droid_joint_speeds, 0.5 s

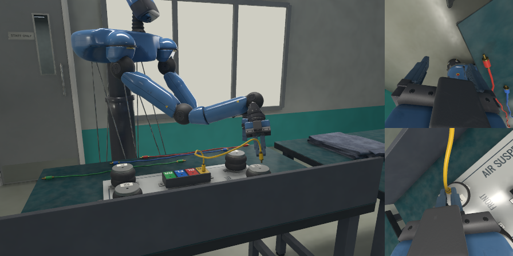R joints -5 50 60 -35 -95 79, 747 -280 157, 25 -55 -80, -96 -21 -16, 13. L joints 16 26 88 0 -114 -16, 557 354 33, 0 0 -100, 0 -100 0, 94. Torso joints 586. Base. Camera 901 -1280 499, -39 89 -24, 92 40 -1

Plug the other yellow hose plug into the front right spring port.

[-0.05, -0.01, -0.09, -0.14, 0.06, -0.11, 1.00, 0.00, 0.00, 0.00, 0.00, 0.00, 0.00, 0.00, 0.000, 0.000, 0.000, 0.000]
